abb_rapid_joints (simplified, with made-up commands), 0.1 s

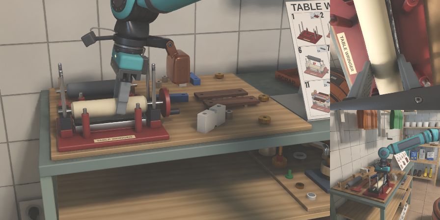R joints -26 19 90 10 65 118, 759 380 831, 2 19 -98, 100 -10 1, 39. Camera -106 592 1149, 88 -32 -35, -35 -94 -1
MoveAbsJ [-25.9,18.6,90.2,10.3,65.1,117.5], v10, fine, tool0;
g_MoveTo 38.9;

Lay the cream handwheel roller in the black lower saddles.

g_MoveTo 49.0;
